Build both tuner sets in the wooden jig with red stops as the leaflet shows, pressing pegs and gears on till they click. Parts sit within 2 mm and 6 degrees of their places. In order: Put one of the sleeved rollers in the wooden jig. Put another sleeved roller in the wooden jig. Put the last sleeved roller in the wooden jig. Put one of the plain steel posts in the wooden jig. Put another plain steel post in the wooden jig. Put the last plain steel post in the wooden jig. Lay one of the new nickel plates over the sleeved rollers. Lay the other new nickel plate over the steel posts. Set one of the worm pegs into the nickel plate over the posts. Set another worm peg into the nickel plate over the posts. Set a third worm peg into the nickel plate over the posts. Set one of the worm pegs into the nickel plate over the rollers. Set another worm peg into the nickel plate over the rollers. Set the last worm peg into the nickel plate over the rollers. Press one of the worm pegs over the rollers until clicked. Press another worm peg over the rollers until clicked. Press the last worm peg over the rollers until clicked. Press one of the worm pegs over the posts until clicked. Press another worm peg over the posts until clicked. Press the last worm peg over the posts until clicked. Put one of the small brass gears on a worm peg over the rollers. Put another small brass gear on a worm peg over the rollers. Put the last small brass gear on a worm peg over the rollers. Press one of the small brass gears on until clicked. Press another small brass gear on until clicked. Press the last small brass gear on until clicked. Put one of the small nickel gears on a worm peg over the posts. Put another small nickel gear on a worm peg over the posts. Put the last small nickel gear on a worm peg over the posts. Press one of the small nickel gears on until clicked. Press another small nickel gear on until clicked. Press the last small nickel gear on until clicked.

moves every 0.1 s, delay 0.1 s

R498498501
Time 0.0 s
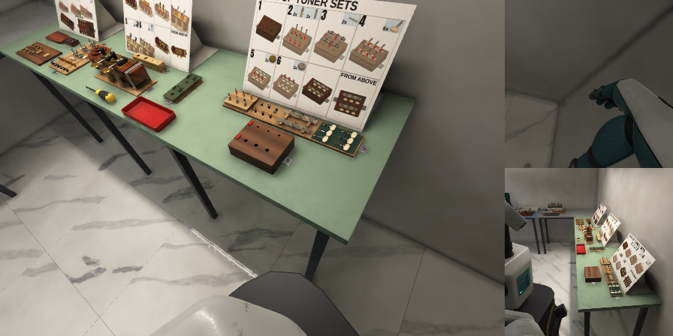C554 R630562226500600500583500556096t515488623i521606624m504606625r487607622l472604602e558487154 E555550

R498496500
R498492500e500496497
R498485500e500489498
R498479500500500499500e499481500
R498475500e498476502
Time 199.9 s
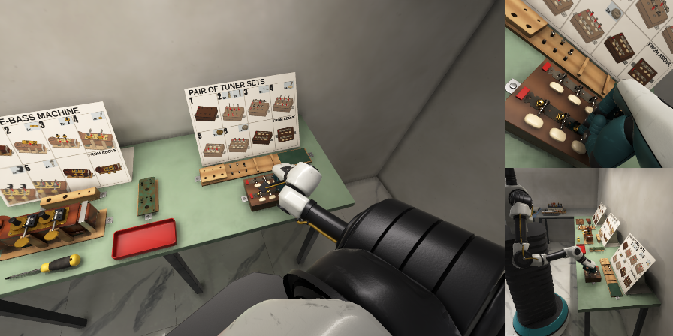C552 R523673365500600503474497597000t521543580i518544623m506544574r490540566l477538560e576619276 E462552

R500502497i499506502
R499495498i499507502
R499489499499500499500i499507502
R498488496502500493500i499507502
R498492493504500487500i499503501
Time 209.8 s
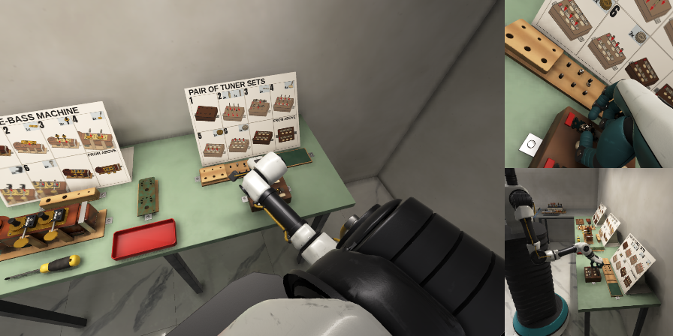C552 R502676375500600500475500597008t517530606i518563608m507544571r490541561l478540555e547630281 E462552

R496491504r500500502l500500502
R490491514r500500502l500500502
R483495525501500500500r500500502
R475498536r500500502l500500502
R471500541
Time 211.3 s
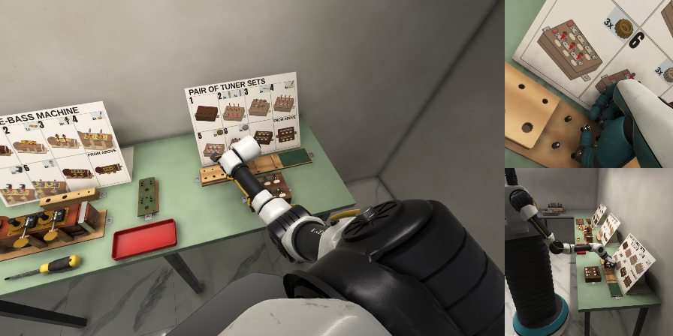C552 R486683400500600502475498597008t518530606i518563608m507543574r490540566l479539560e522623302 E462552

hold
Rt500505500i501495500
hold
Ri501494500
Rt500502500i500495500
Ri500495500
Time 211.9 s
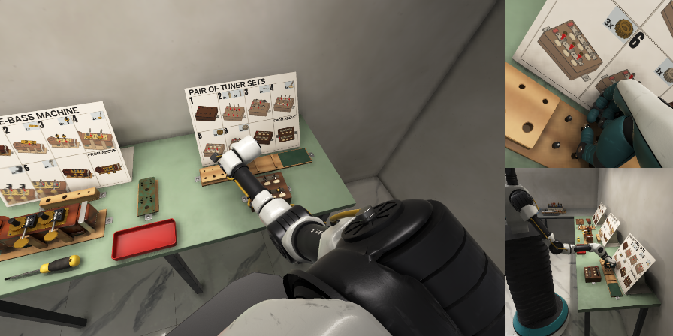C552 R486683400500600502475498597000t518535606i519556608m507543574r490540566l479539560e522623302 E462552

Rt500497500i501495499
Rt500499499i500498498
Rt501503498i501497498m500500498r500501498l500500498
R500495498t500503498i500498498m500500497r500500497l501500497
R500488498t500503499i500497499m500500497r500500497
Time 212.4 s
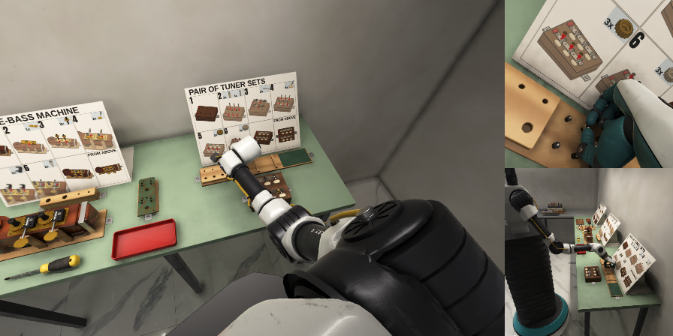C552 R486683400500600502475498597000t518534606i519554608m507544572r490540564l479539558e522623301 E462552

R503480497t500502500i500497499m500500497r500500497l501500497
R507473493m500500497r500500497
R515475485r500501498l500501498
R525483476t500502498
R534492469499500500500
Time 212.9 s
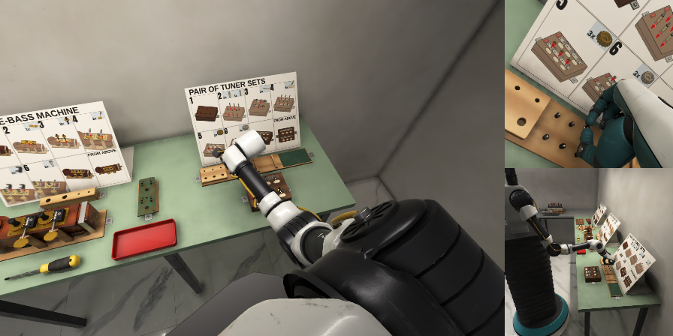C552 R492674395500600502475498597000t518534607i519554608m507544568r490541561l479540555e531626297 E462552

R538496464
R537498465498500500500t500503498i501497498m500500499r500501499
R533498468l500501499
R525499476i501496497m500501498r500501498
R517502483m500501498l500501498
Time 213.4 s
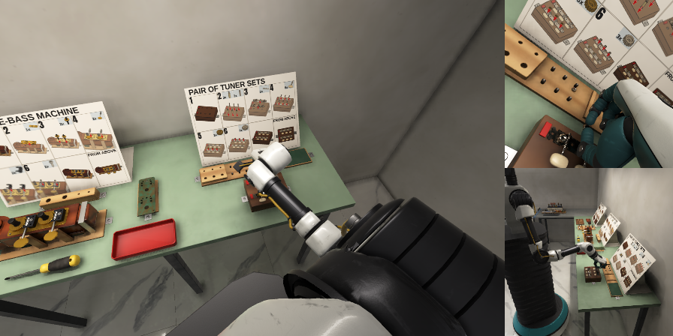C552 R509673379500600500475499597000t518534606i519554608m507544566r490542559l479541554e553628285 E462552

R509505491i500497498r499501498
R503507496t500501499r499500500l500499500
R500506499m500499501
Rm500499502r500499502l500499502
R499500500
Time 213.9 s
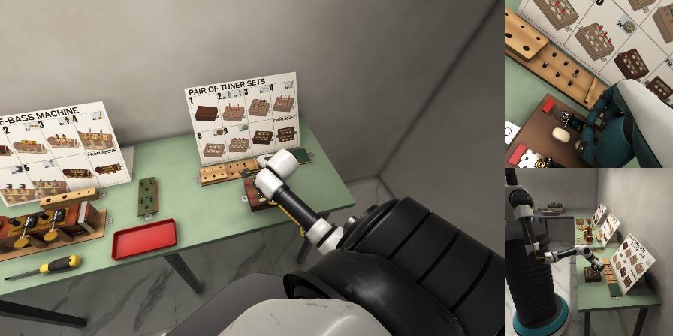C552 R511676377500600500475500597000t518534606i519554608m507544567r490542559l478540554e556627283 E462552

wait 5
R499499500
hold
hold
hold
R499499499i500499499
Rt500500501i500499500
Rt500498500i500502500
Rt500495501i499504500
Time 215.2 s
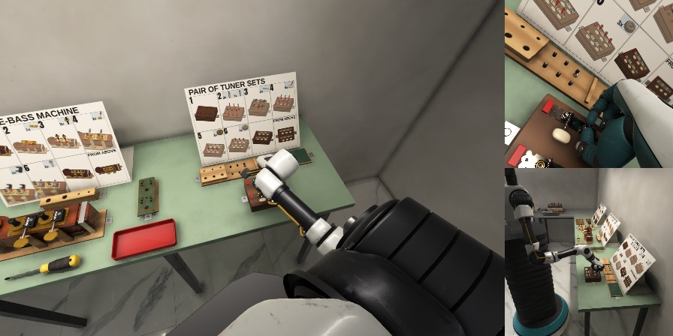C552 R510676377500600500475500597000t518534606i519555608m507544567r490541560l478540555e555627283 E462552

Rt500492501i499509500m500500502r500500501l500500501
Rt500493501m500499503r500500502l500500502
Rt500495500m500499504r500500503
Rt500502500m499500504l501500502
R499496500500501499500t500504500m499501503r500500502
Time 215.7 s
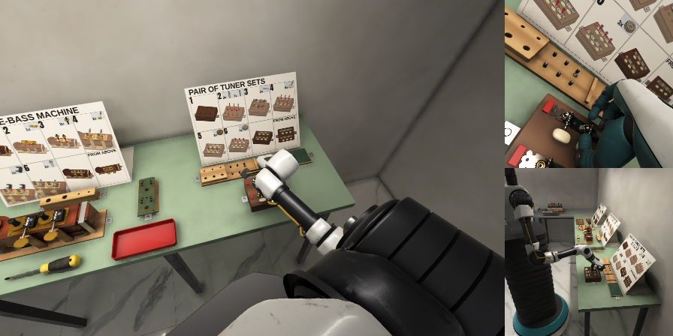C552 R510676377500600500475500597012t518526607i518563608m507543571r490541563l478540556e555627283 E462552

R497492502500504499500m500501502r500500502l500500502
R493491507500510500500t500502499l500500502
R488494513501519500500m500500501
R485497518501527500500r500499501
R482498520501530499500l501499501
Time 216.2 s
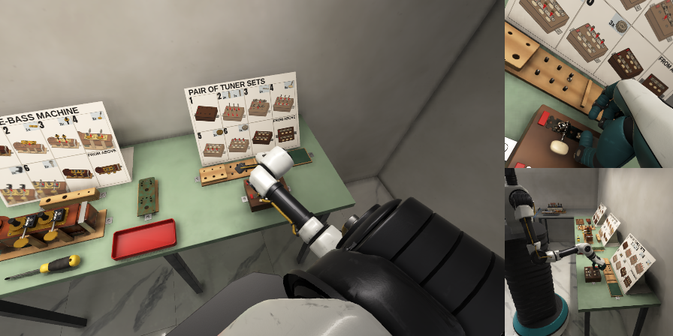C552 R507674382500600500498500600008t518531606i518564608m506543574r490541565l478540559e544630285 E462552

R482498521500531499500r500499501
R482499520500531499500
R483499520501531500500
R483499519501530499500
R483502519501530499500
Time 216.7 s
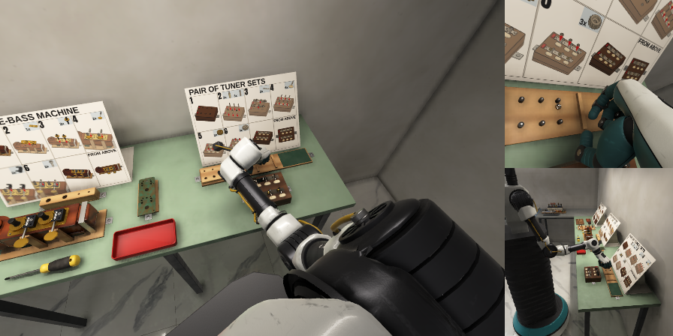C552 R500674391500600500543499590008t518531606i518564608m506543574r490540566l479539560e521626296 E462552

R484506517501529499500
R488513513501525500500
R492519508501517500500
R497522503500509500500
R499519499
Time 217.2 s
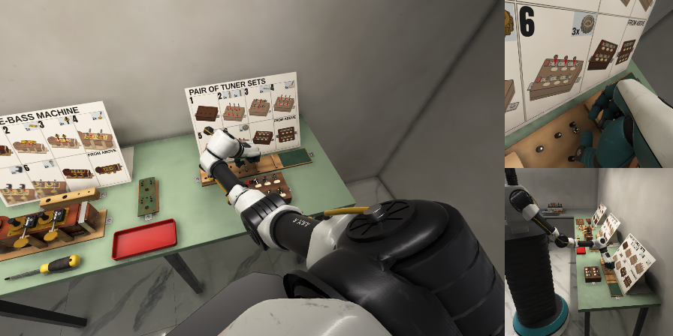C552 R494682398501600501576498566008t518531606i518564608m506543574r490540566l479539560e506615308 E462552

R500512498
R500505498
hold
hold
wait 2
R501498498t500499501
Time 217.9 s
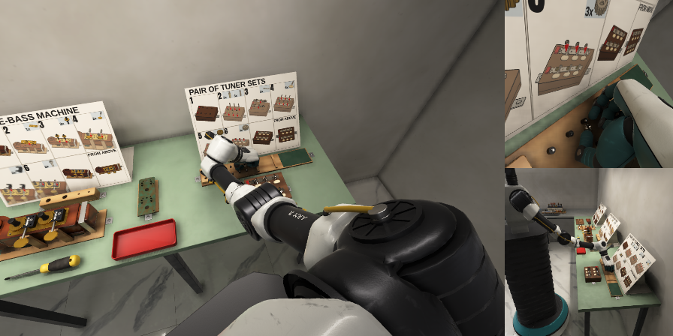C552 R494686398501600501576499565008t518531606i518564608m506543574r490540566l479539560e504613310 E462552

hold
R501498498
Rt499500500
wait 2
Rt499505500i500495500
hold
Ri501494500
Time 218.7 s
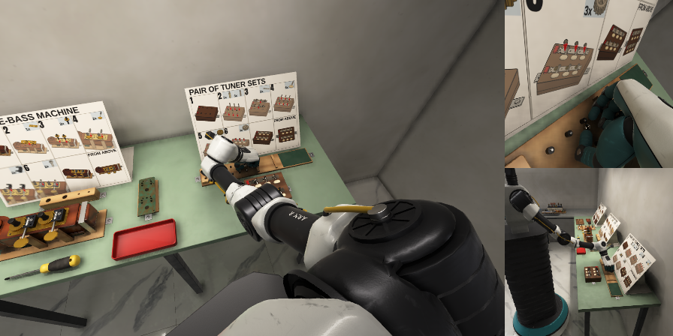C552 R494685398501600501576499565004t518533607i518560608m506543574r490540566l479539560e505614310 E462552

Ri501494500
Ri501494500
Rt500502499i501494499
Rt500499499i500498499l500500499
Rt500502498i500497497m500500498r500501498l500500498
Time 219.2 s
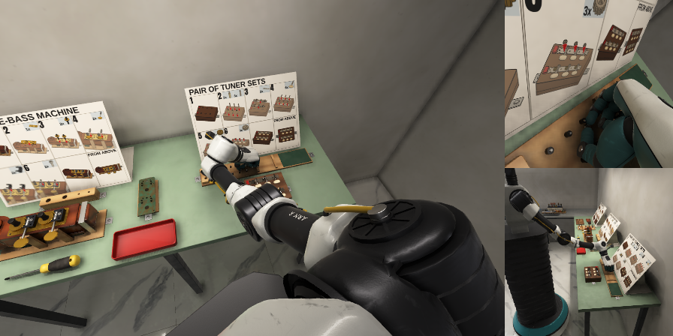C552 R495685398501600501576499565000t518534607i519555609m506543574r490540566l479539560e505614310 E462552

R500495498m500500497r500500497l501500497
R500488498t500504499i500497499m500500497r500500497
R501480498501496500500t500503499m500500497r500500497l501500497
R504474497500487500500t500502499m500500497r500500497
R508475493500479500500r500501498l500501498
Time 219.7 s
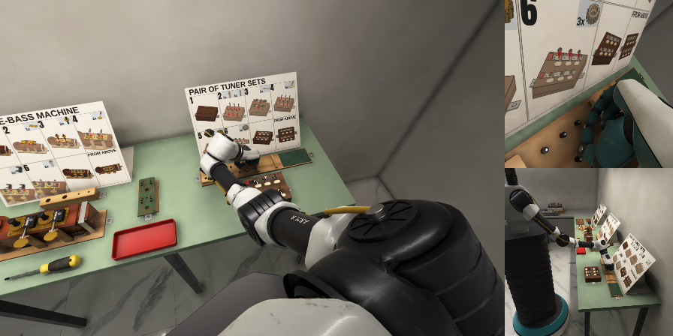C552 R495680397501600501571499570000t517535606i519554609m506543569r490540562l479539556e509618306 E462552

R514478489500473500500
R518484486500470500500
R521490484500469500500t501503499
R521495483499469500500
R522497483499469500500
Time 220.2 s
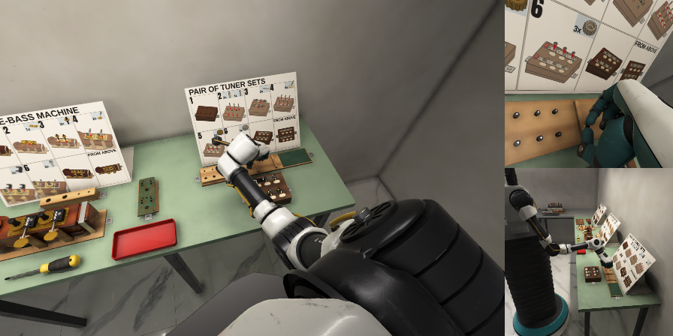C552 R503674391501600501530499595000t518534606i519554609m506543568r490541561l479540555e529628294 E462552

R521498483500470500500t500502499
R522498483500470500500
R522499482500472501500
R523498482499476501500t500503498
R522499483499483501500t500504498i501496498m500501499r500501499
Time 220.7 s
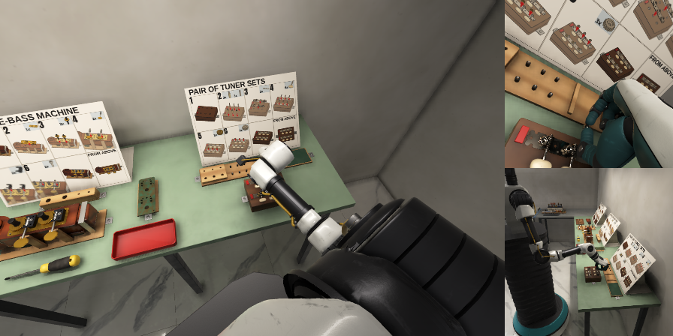C552 R514673383500600501482499598000t518534606i519554608m506543568r490541561l479540555e556626287 E462552

R518501487t500505498m500501498l500501499
R512504491500497500500t500503499i500497498
R504507495i500497498m500499500
R501507498l500500501
Rm500500501
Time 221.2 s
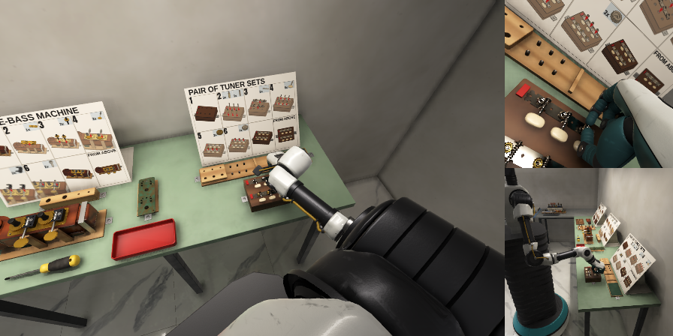C552 R519676379500600500474500597000t518534607i519554608m506544567r490542560l478541554e565623285 E462552

hold
hold
R499498500
R499497500
hold
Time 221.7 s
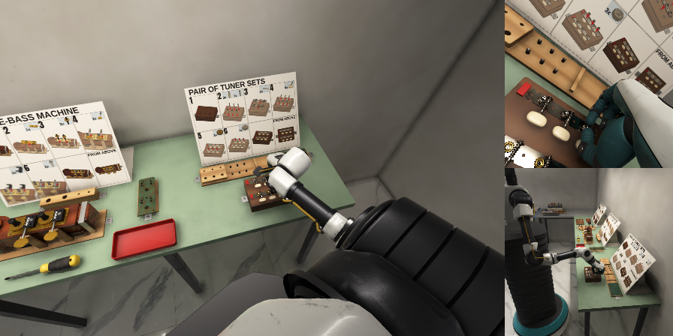C552 R519676379500600500475500597000t518534607i519554608m506544568r490542560l478541555e565623285 E462552

R499497500
R499499500
R499501500
hold
hold
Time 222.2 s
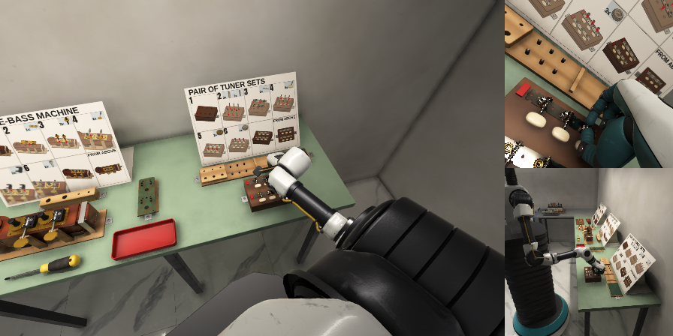C552 R519676379500600500475500597000t518534607i519554608m506544568r490542560l478541555e564623285 E462552

hold
hold
Rt501502499
Rt500501500i500499500
Rt500499500i500501500
Rt500496501i500504500
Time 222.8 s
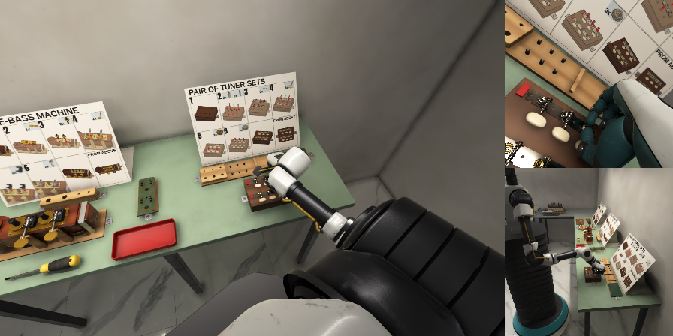C552 R519676379500600500475500597000t518534606i519554608m506544568r490542560l478541555e564623285 E462552

Rt500494501i499506500
Rt500491501i499512499m500500502r500500502l500500502
Rt500491501i499509499r500500503
Rt500498500i500505500m500500505
R499497499t500501499i500500501m500500505r500500502l500500502
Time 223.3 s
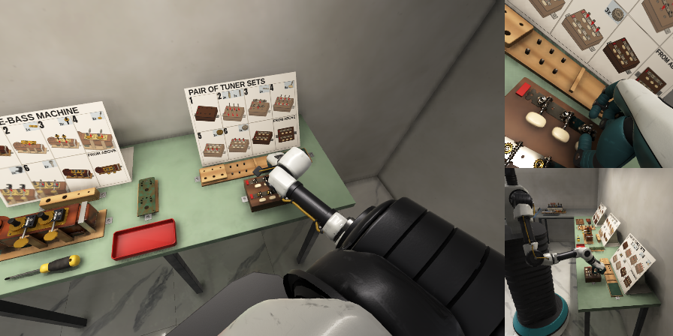C552 R519676379500600500475500597014t518526607i518566607m506544570r490542562l478541557e564623285 E462552

R499489499t500503499i500499500r500500502
R500481499t500503500
R500477500l501499501
R500481500r500499501
R500487500
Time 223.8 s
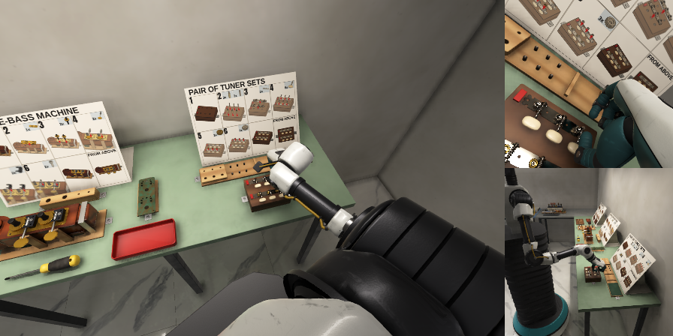C552 R519669379500600501475499597010t518529607i518565608m506544574r490541565l479540559e568621287 E462552

Rr500499501l500499501
Rr500499501
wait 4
R498499501
hold
hold
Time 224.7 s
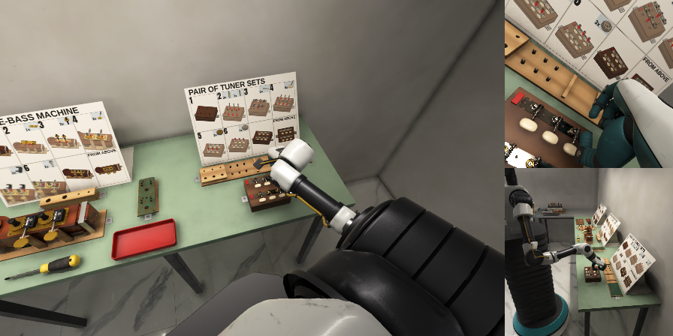C552 R519668380500600500475500597010t518530607i518565608m506544574r490540566l478539560e568620287 E462552

hold
Ri500500501
Rt512504502i499507504m500499504r500500501
Rt535522500i499530511m498509530r499500517l501499504
Rt545540489i502563499m497551551r496527548l497508529
Rt534553475i509562488m498596531r493579546l487543544
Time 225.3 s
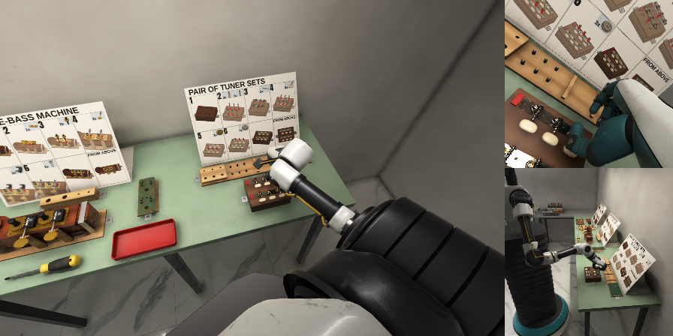C552 R519668380500600500475500597014t552549608i516599619m504555609r489541589l481538569e568620287 E462552

Rt507553467i508540483m500594498r493597514l479576523
Rt489538474i507515489m502554479r496574483l485573495
Rt488519486i503506494m501517487r500523488l494536487
Rt494503499i498493507m500500499r501503497l499512491
Rt499486509i491463524m499463518r501479513l500496503
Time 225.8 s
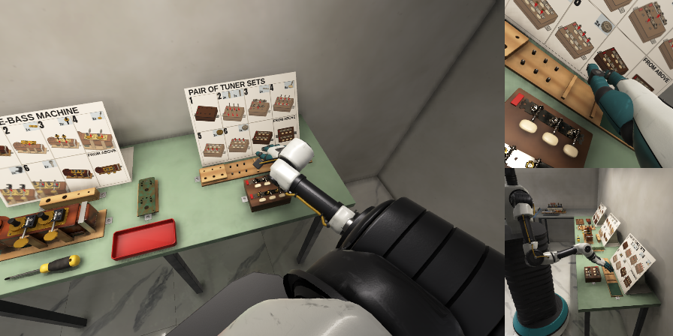C552 R519668380500600500475500597026t557603574i526639602m504648607r483636605l459618590e568620287 E462552

Rt492471514i491429527m500414506r504430509l506463514
Rt480459510i496421513m502407470r506408474l515428498
Rt469458497i499448501m502440452r505433452l516432468
Rt477470494i501477496m502481466r502475454l505460459
Rt487484495i500495499r501497480l505491475
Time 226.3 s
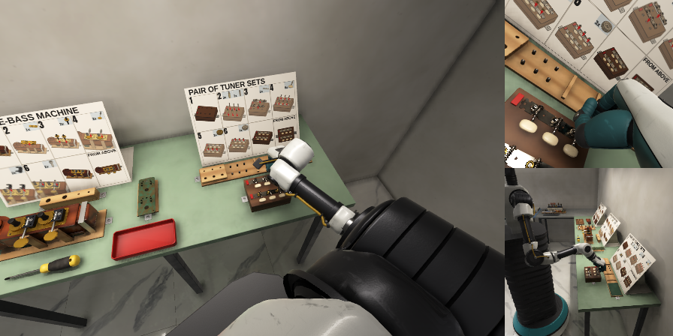C552 R519668380500600500475500597000t528551583i517553626m506544580r489541573l475538570e568620287 E462552

Rt495496497i500498500m500499494l504500493
R497499499t496497498i500496499r501500498l501501496
R487499495r500500499
R474499491i500498499
R463499487l500500499
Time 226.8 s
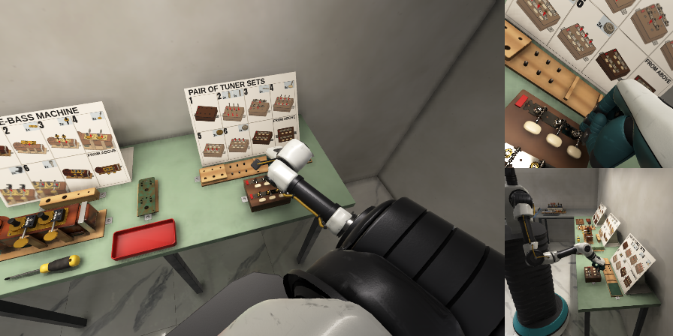C552 R515668378500600500475500597000t521545580i517548624m506543574r490540566l477539560e563623286 E462552

R459500486
R467504488
R480509492i500502501
R493510497
R498507499
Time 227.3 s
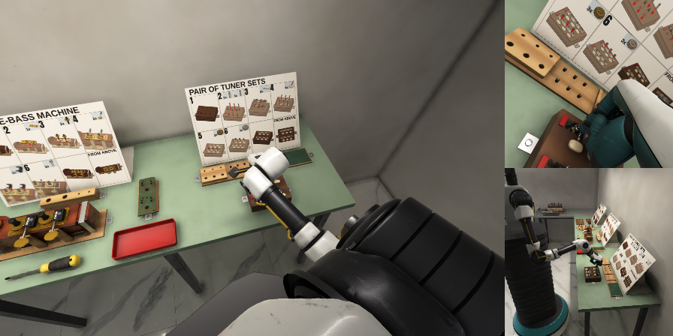C552 R503671374500600500475500597000t521544580i518547624m506543574r490540566l477539560e549630281 E462552

R500507499
R500510497
R501514496
R502517495i499503501
R502518495
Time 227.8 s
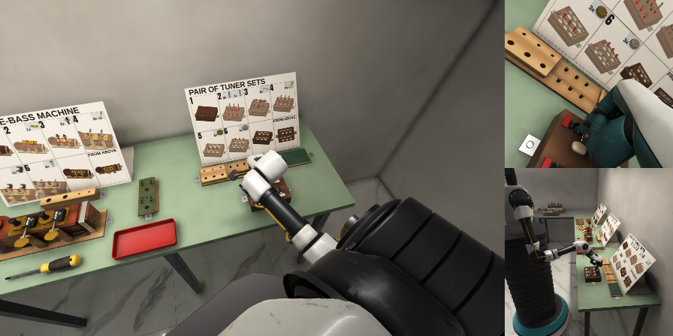C552 R502673375499600503474497597000t521544580i518545623m506543574r490540566l477539560e548630281 E462552

R502518495497501499500i499505502
hold
hold
R501510496
R501502497
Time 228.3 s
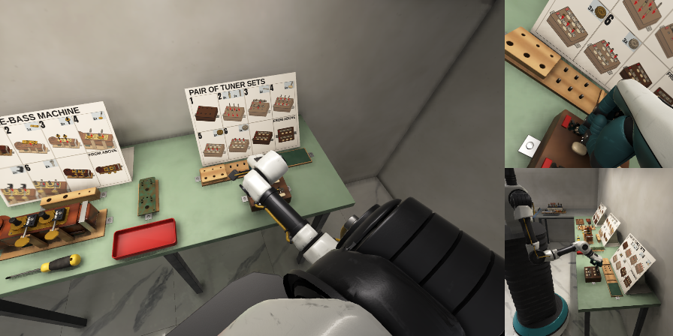C552 R502673375499600502475498597000t521544580i518545623m506543574r490540566l477539560e548630282 E462552

R500495498i499506502
R502490499i499506502
R510488502i499505501
R520491504i500499500
R522499505i500498499
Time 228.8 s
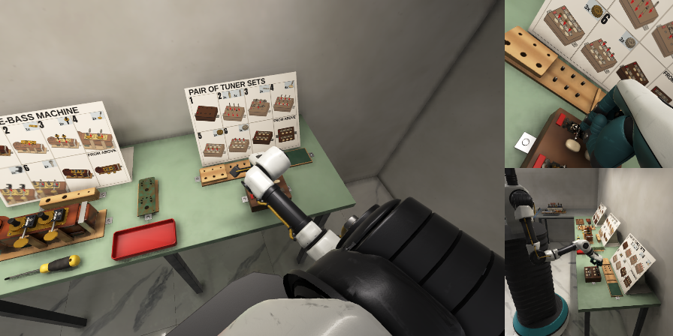C552 R506669375500600500475500597000t521544580i517549625m506543574r490540566l477539560e553628282 E462552

R517505504i500499500
R508507502
R502506500i500499500
R500507499i500499500
R500510498
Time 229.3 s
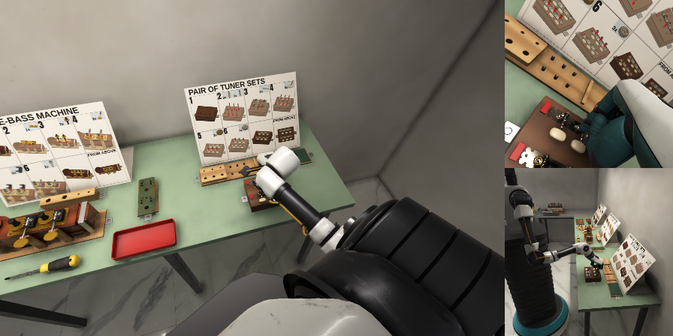C552 R511672376500600501475499597000t521544580i517547624m506543574r490540566l477539560e557627283 E462552

R501514496
R502517495
R501518495
hold
hold
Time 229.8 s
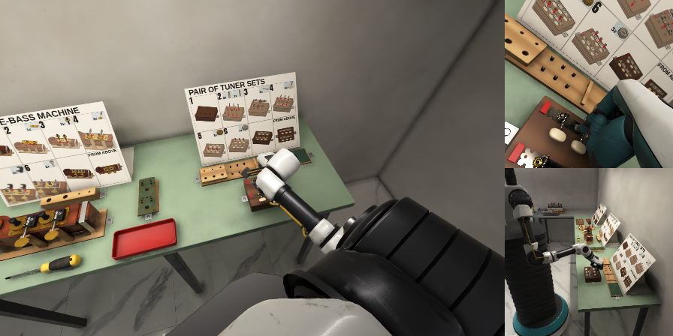C552 R511673378499600503475497597000t521544580i518545623m506543574r490540566l477539560e557627284 E462552

hold
R501509496
R500502496
R499495497i499504501
R501489499i499505501
R510488502
